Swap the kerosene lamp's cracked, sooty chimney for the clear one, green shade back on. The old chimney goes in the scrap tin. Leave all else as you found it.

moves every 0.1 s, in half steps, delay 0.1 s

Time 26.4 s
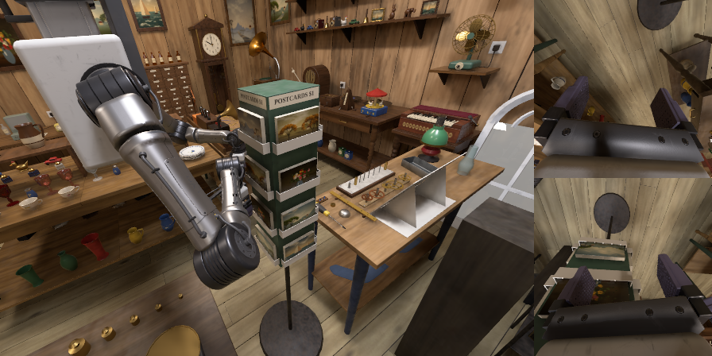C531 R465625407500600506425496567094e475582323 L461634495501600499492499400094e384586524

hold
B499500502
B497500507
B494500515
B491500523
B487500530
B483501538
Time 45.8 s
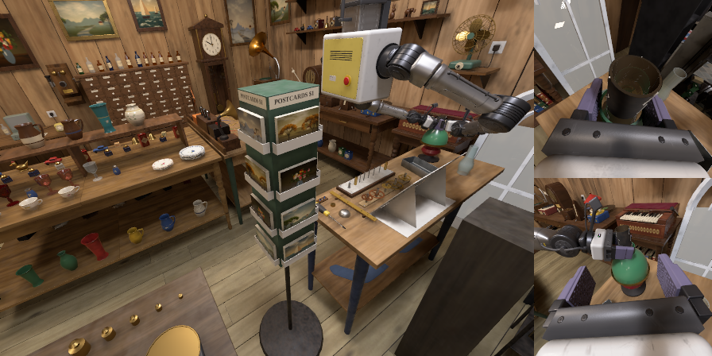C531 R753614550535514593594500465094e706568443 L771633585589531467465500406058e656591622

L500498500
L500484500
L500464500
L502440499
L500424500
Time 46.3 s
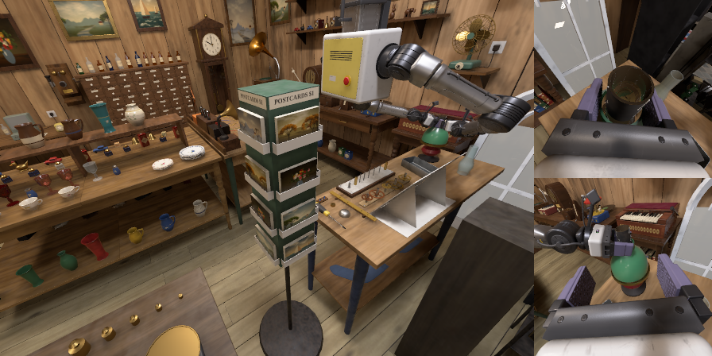C531 R753615549535514593594500465094e706568443 L771629585589531467465500406058e655592622

L500406500e487510510
L500396500e494502513
L502390499e503494514
R501500504 L503390501
R505508517 L501390502
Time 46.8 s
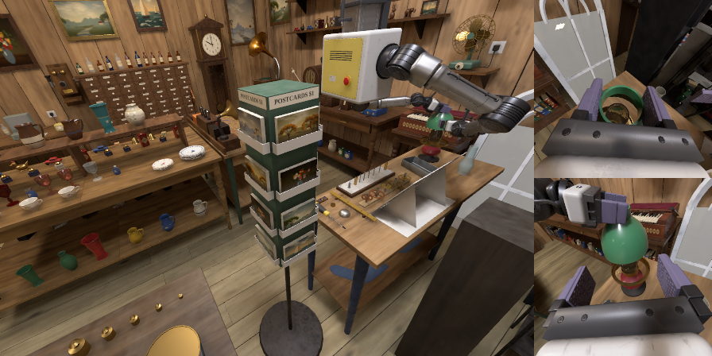C531 R753614550535514593594500465094e706568442 L771604585589531467465500406058e652594625

R513516538 L495394509
R521524558 L479420534
R526528572 L460452563
R525532576 L447482583
R524530572 L440498588e440498582
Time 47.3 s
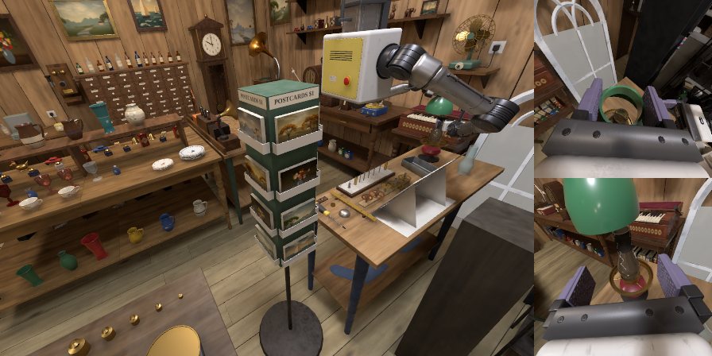C531 R757620562535513593594500465094e710572453 L765584594589531467466500406058e651591633

R520524557 L441506590
R514516542 L441508590
R508510520 L445506584
L451506573
R502500499 L462502558
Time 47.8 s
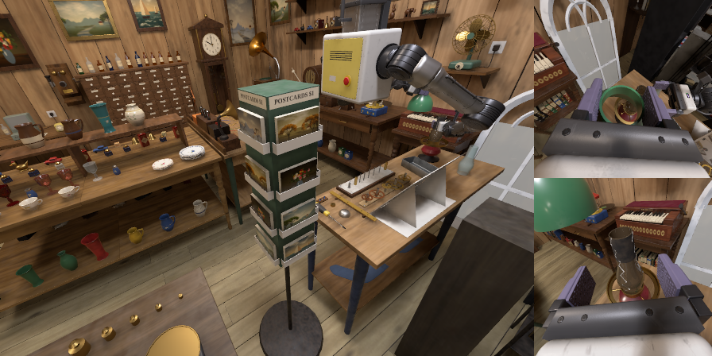C531 R761624573535514593594500465094e713575468 L750585616589531467465500406058e634590652

L474502543
L485500523
hold
hold
hold
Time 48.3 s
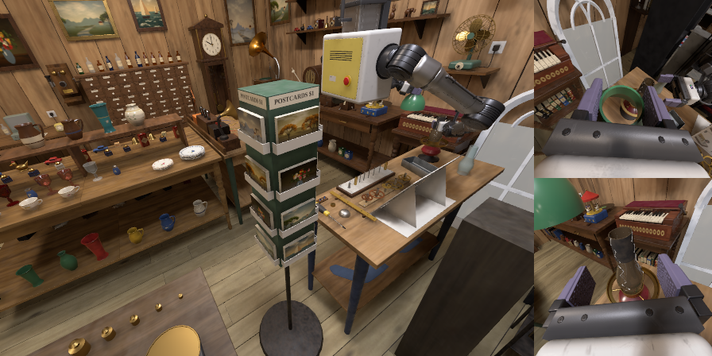C531 R761624573535514593594500465094e713575469 L745586623589531467465500406058e627587659

R508506520500500500468
R518512540
R526514561
R527516564
R524514557
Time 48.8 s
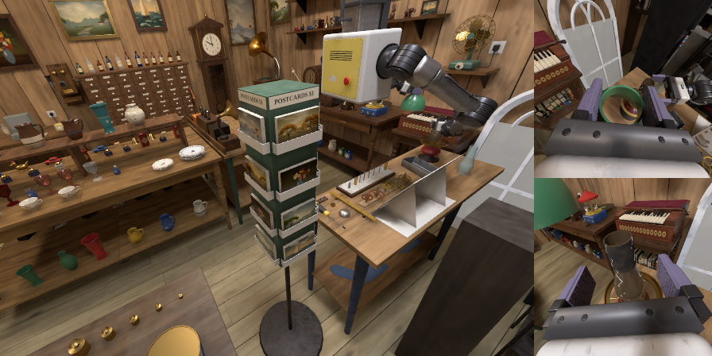C531 R765627582535513593594500465089e714576478 L745586623589531467465500406058e627588659

R517512545
R512506525
hold
hold
hold
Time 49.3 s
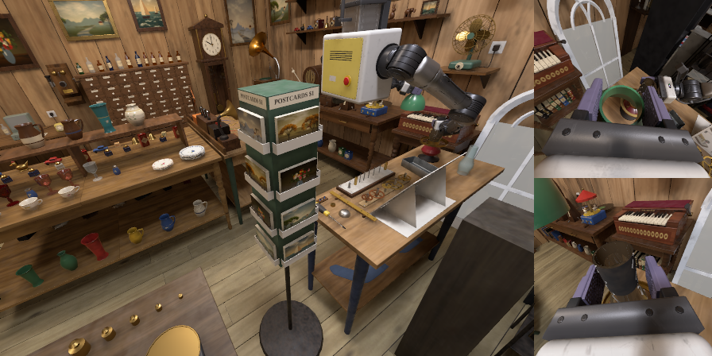C531 R768629590535514593594500465062e715576491 L745586623589531467465500406058e627588659

R498500501500500500471
hold
hold
hold
hold
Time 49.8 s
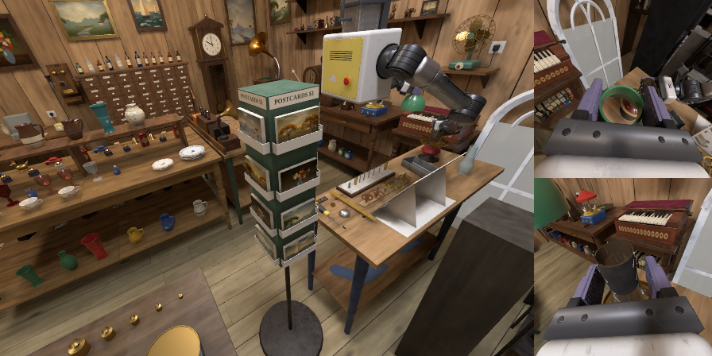C531 R768629590535514593594500465061e715576491 L745586623589531467465500406058e627588659

hold
hold
hold
R502498499
R502482499
